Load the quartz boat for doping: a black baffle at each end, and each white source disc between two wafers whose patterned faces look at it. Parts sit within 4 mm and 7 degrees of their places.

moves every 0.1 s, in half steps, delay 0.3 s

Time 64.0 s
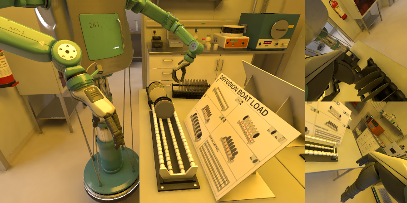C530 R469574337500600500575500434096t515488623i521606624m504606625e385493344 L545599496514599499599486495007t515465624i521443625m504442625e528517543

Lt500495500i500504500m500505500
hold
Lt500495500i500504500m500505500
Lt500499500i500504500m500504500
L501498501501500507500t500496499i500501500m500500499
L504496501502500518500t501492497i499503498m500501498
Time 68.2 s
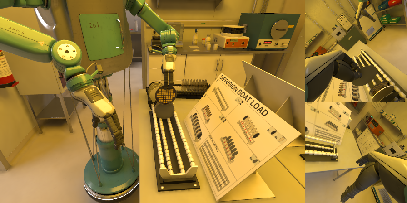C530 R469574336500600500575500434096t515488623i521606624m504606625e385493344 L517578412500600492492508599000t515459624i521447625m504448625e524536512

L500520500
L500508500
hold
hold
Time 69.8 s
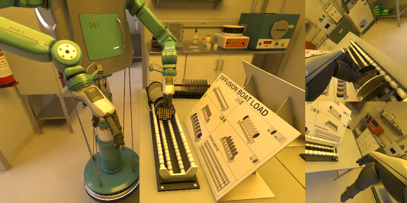C530 R469574336500600500575500434096t515488623i521606624m504606625e385493344 L517597412500599511497489599000t515459624i521447624m504448625e522538503

hold
Lt500494498i500504499m500503499
Lt500498499i500501499m500501499
Lt500501500i500499500m500499500
Lt500501500i500498500m500498500
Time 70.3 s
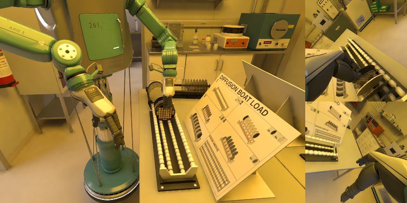C530 R469574337500600500575500434096t515488623i521606624m504606625e385493344 L517597412500599514497486599000t515460624i521447625m504448625e522538501

Lt500502500i500498500m500498500
Lt500502500i500497500m500497500
Li500498500
Lt500502500i500499500
Li500501500
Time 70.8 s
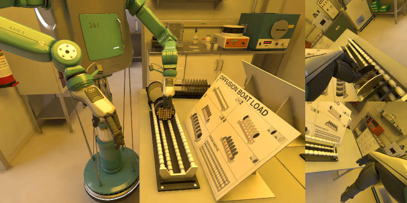C530 R469574337500600500575500434096t515488623i521606624m504606625e385493344 L517598412500599514497486599001t515461624i521445624m504445625e522538501

L500500497t500502500
Lt500503500
L500500497
L500498497t500501500
L501490499
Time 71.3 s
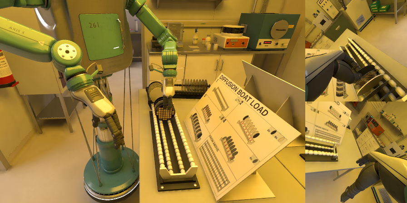C530 R469574337500600500575500434096t515488623i521606624m504606625e385493344 L517598412500599514497486599003t515463624i521445624m504444625e522538501

L500480500
L501462504500500503500i500499500m500499500e517482505
L503448514500500506500i500498501
L510454547500498517500
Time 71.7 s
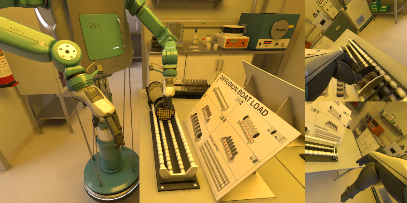C530 R469574337500600500575500434096t515488623i521606624m504606625e385493344 L518596412500599514497486599004t515464624i521445624m504444625e523537501

L518468579500496528500
L522484597499496535500m500499500
L524498602498496537500
L524506604498496537500
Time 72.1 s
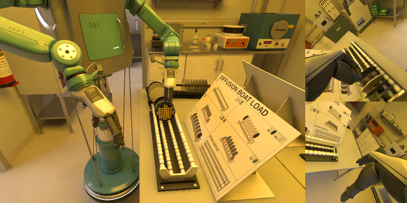C530 R469574336500600500575500434096t515488623i521606624m504606625e385493344 L519587419491599514497486599006t515464624i521443625m504443625e528532511

L522508603498496537500
L522510603499496538500
L521512599499496535500
L509518582499496530500
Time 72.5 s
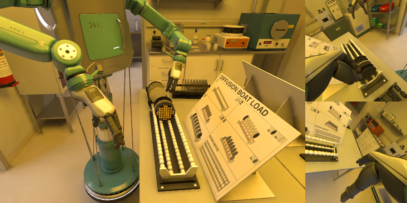C530 R469574337500600500575500434096t515488623i521606624m504606625e385493344 L522586441465593511498487599006t515464624i521443625m504442625e528526531

L498522559499496521500
L492522531499498513500
L489520511500500506500
hold
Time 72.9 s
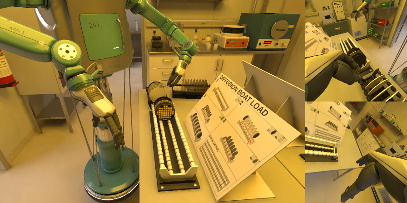C530 R469574337500600500575500434096t515488623i521606624m504606625e385493344 L524589460444582508497489599006t515464624i521443625m504442625e525523542

L497504500
hold
hold
L494508500
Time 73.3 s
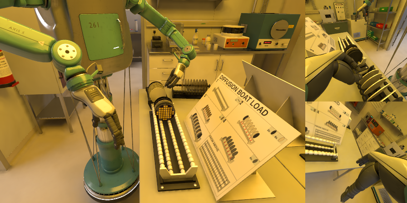C530 R469574337500600500575500434096t515488623i521606624m504606625e385493344 L522592463441580507497489599006t515464624i521443625m504442625e524524542

L487518499
L482526499
L480528497
L480528497
L483524497
